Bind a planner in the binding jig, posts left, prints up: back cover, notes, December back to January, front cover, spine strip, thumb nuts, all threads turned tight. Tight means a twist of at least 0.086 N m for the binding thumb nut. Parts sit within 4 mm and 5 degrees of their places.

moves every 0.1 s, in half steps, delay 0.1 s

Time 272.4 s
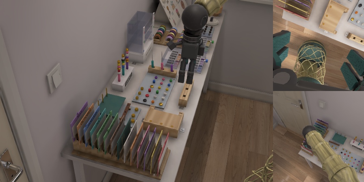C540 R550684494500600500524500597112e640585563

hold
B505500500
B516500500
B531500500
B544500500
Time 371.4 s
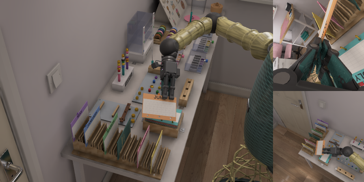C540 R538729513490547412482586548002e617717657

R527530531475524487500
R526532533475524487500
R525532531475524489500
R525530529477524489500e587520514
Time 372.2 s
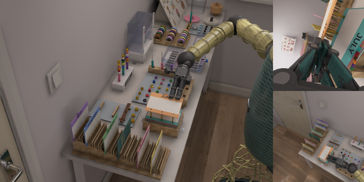C540 R547740525468522408506598521002e650723664

R502504502498502498500
hold
hold
R500506500
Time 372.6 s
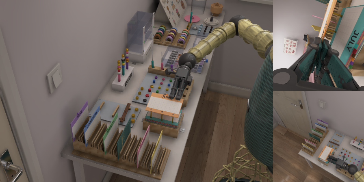C540 R547740525467521408507598520002e651724664

R502512500
R502516498
R500518498
R500522500
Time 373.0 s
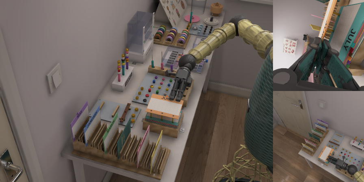C540 R547744525467521408507598520002e651725664

R500526500
R500528500
R500530498
R500524498
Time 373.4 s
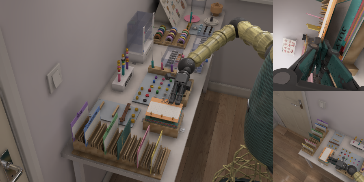C540 R547750525467521408507598519002e651727663

R500514498
R502506500
hold
hold
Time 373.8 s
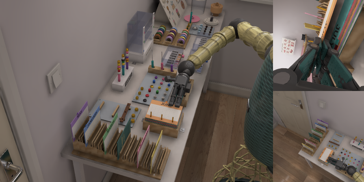C540 R547752525467521408507598520002e651728663

R500500498
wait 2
R500500500500500500510
R500500500500500500504
R501500504
